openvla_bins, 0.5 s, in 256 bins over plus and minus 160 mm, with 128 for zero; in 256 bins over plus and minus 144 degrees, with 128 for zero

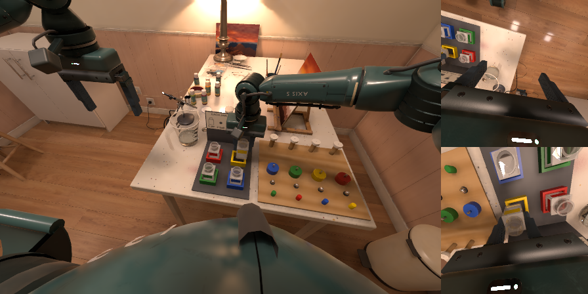R 75 0 550, 1 67 74, -98 -13 13, 37. L -252 -93 384, 0 67 74, -99 -12 11, 110. Base. Camera 492, 0 -67 -74

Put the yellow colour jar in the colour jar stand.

123 129 130 128 128 128 77 128 128 128 128 128 128 255 128 128 128
